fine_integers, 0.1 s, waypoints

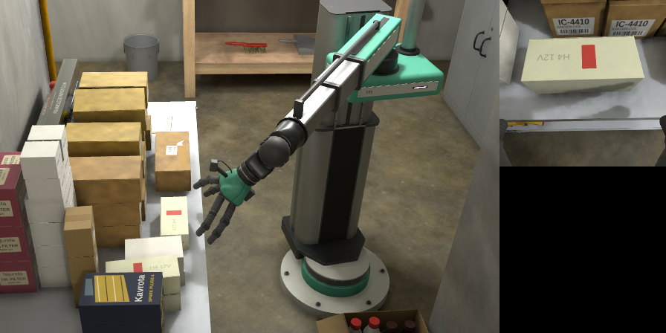R 644 -732 1001, -11 -69 -72, -99 16 0, 126, tips 18 -92 134, 18 92 135, -18 92 135, -18 -92 135. Camera 1831 -974 1962, -79 24 -56, 26 96 4
64440,-73234,100067,16097,-18856,6513,12610,1842,-9198,13446,1842,9175,13477,-1842,9173,13478,-1842,-9172,13479

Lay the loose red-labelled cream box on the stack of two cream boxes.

64438,-73211,98281,16010,-18757,6600,12610,1843,-9219,13434,1842,9205,13458,-1842,9205,13458,-1842,-9204,13459
